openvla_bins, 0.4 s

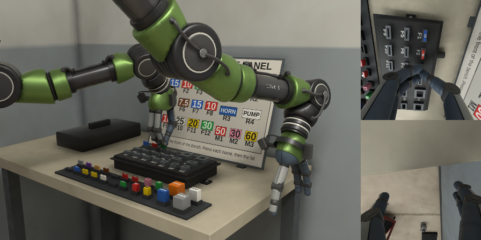R 244 176 904, 1 98 22, 66 -17 74, 126, tips 0 -75 146, 12 74 147, -12 74 147. L -46 55 1129, 2 97 22, 63 -18 75, 0, tips 0 6 145, 12 -6 146, -12 -6 146. Base. Camera 376, -1 -98 -22

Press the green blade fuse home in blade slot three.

128 128 128 128 128 128 255 128 128 128 128 128 128 128 128 128 127 133 129 128 128 128 0 128 121 125 128 132 126 128 131 126 128 128 128
